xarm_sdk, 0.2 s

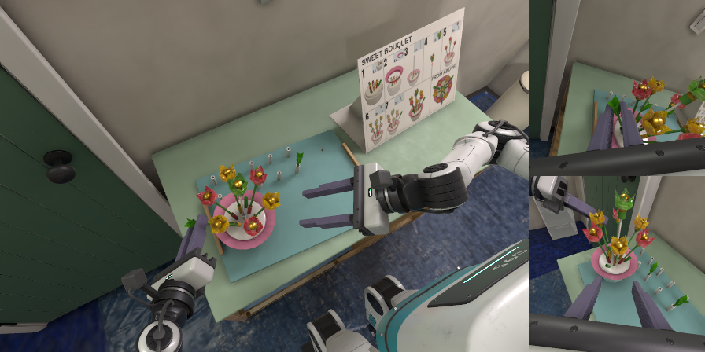R 384 115 191, 45 61 -66, 80 -60 0, 60. L 470 346 179, 78 -41 -47, -8 -81 58, 14. Camera 224 293 765, 43 -20 -88, -46 -89 -2
right.set_servo_cartesian([383.8, 114.7, 190.5, -179.8, -49.0, 53.2])
right.set_gripper_position(396)
left.set_servo_cartesian([470.2, 346.1, 178.7, 129.0, -41.8, 33.9])
left.set_gripper_position(96)

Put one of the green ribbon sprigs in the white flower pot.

right.set_servo_cartesian([383.9, 114.6, 190.4, -179.8, -49.0, 53.1])
left.set_servo_cartesian([469.5, 337.5, 167.8, 130.4, -42.2, 33.0])
left.set_gripper_position(78)
